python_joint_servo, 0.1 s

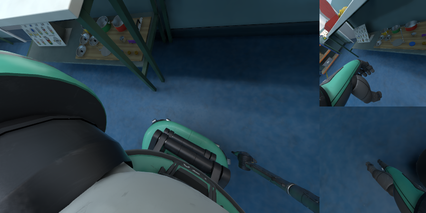R joints 45 31 -110 49 -2 -38 -67, 287 -373 105, 74 -30 -60, -66 -16 -73, 48, tips 69 88 86, 34 146 93, 5 156 99, -23 145 97, -49 124 82. L joints -34 0 87 130 57 -68 18, 118 614 620, 1 0 -100, -36 -93 0, 60, tips 15 -9 124, 21 -84 125, 4 -84 125, -12 -85 122, -28 -87 109. Torso joints 10. Base. Head 31 54. Camera 259 37 957, 3 30 -95, 44 -86 -26
right.servo_j([0.791, 0.540, -1.927, 0.862, -0.030, -0.659, -1.167])
right.gripper.move(0.048)
right.move_thumb(0.069, 0.088, 0.086)
right.move_index(0.034, 0.146, 0.093)
right.move_middle(0.005, 0.156, 0.099)
right.move_ring(-0.023, 0.145, 0.097)
right.move_little(-0.049, 0.124, 0.082)
left.servo_j([-0.588, 0.005, 1.511, 2.265, 0.993, -1.194, 0.312])
left.gripper.move(0.060)
left.move_thumb(0.015, -0.009, 0.124)
left.move_index(0.021, -0.084, 0.125)
left.move_middle(0.004, -0.084, 0.125)
left.move_ring(-0.012, -0.085, 0.122)
left.move_little(-0.028, -0.087, 0.109)
torso.move(0.010)
base.move(0.000, 0.000, 0.000)
head.move(0.538, 0.947)

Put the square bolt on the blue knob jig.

right.servo_j([0.784, 0.537, -1.880, 0.854, 0.060, -0.676, -1.152])
right.move_index(0.034, 0.147, 0.093)
right.move_middle(0.005, 0.157, 0.098)
right.move_ring(-0.023, 0.148, 0.093)
right.move_little(-0.050, 0.124, 0.082)
left.move_little(-0.028, -0.088, 0.109)
